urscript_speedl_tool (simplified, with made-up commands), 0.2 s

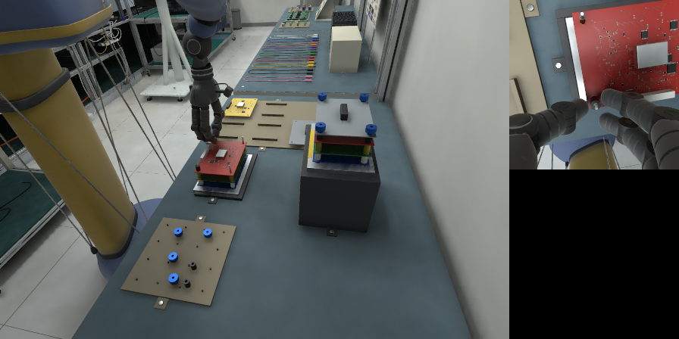R -164 449 751, -1 100 -8, -40 -8 -91, 13, tips 0 -18 177, 15 17 178, -15 17 178. Base. Camera 538, -4 62 78, 100 7 0

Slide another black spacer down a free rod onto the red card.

speedl(in_tool([0.005, 0.011, -0.065, 0.00, 0.00, 0.00]), a=5)
rq_move(234)
set_thumb([0.000, 0.000, 0.000])
set_index([0.000, 0.000, 0.000])
set_middle([0.000, 0.000, 0.000])
set_base([0.000, 0.000, 0.00])
